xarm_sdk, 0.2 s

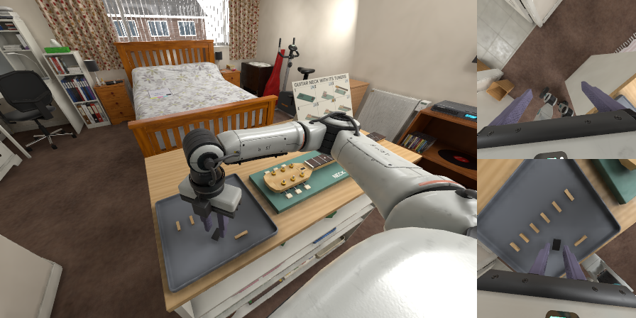R 373 -122 41, 0 0 -100, -82 -58 0, 34. L 439 322 202, 0 0 -100, 74 -68 0, 128. Base. Camera 142 -47 466, 66 -42 -62, -54 -84 0
right.set_servo_cartesian([372.7, -122.0, 40.8, 179.9, -0.1, -54.8])
right.set_gripper_position(226)
left.set_servo_cartesian([439.4, 321.7, 201.7, -179.8, 0.2, 47.5])
left.set_gripper_position(850)
base.move(0.0, 0.0, 0.0)

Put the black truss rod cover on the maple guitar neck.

right.set_servo_cartesian([373.2, -122.9, 36.3, 180.0, -0.1, -54.8])
left.set_servo_cartesian([439.5, 321.8, 201.6, -179.8, 0.2, 47.5])
